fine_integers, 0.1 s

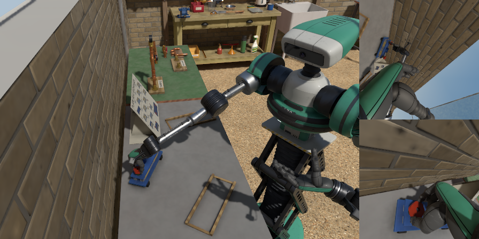R 653 -366 102, 0 0 -100, 22 -98 0, 19, tips 15 23 124, 16 68 125, 7 45 63, -10 43 56, -22 42 51. L 395 210 448, 8 -64 77, -62 57 54, 96, tips 15 12 123, 21 -106 124, 4 -106 125, -13 -107 122, -28 -104 102. Base. Camera 1022 481 1028, -48 -66 -58, -80 60 -2
65335,-36642,10194,-31213,-3505,-71,1870,1481,2269,12410,1583,6801,12511,681,4477,6251,-989,4311,5588,-2167,4181,5118,39493,20981,44763,6943,-1529,6699,9600,1505,1198,12309,2111,-10566,12424,399,-10619,12530,-1256,-10690,12154,-2812,-10439,10221,0,0,0

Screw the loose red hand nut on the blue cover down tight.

65224,-36771,10262,-31225,-3456,-40,654,1435,2202,12412,1589,6802,12514,682,4428,6287,-1027,4271,5579,-2102,4095,5184,39413,20958,44816,6944,-1538,6703,9600,1503,1195,12310,2112,-10563,12425,399,-10616,12531,-1258,-10692,12153,-2813,-10437,10222,-5,-13,1
